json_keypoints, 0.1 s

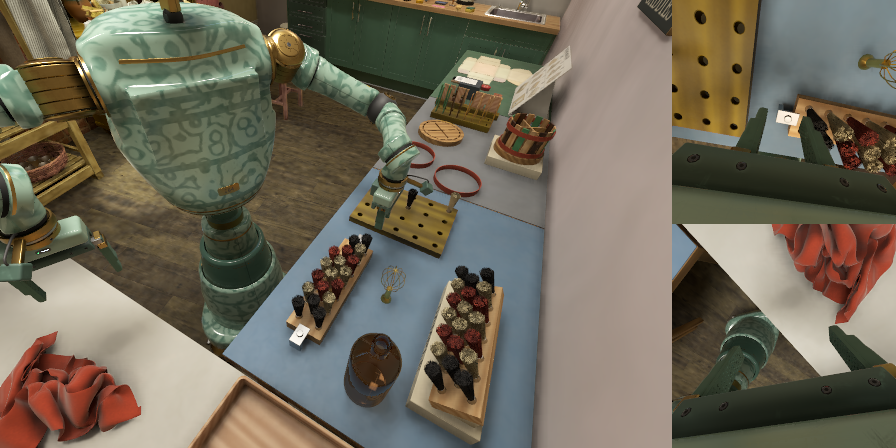R 313 -341 207, 1 0 -100, 0 -100 0, 110. L 445 313 132, 0 0 -100, 44 -90 0, 42. Base. Camera 827 -158 710, -54 44 -72, 57 82 6
{"right": {"points": [311.8, -341.7, 326.7, 312.5, -276.2, 207.0, 312.5, -406.2, 206.5]}, "left": {"points": [444.3, 313.5, 252.4, 458.4, 285.5, 132.5, 431.0, 341.3, 132.3]}, "base": [0.0, 0.0, 0.000]}

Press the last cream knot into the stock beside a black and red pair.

{"right": {"points": [311.7, -341.5, 326.6, 312.4, -276.2, 206.8, 312.3, -406.2, 206.5]}, "left": {"points": [447.2, 367.0, 251.0, 461.4, 339.5, 130.9, 433.9, 395.3, 131.0]}}
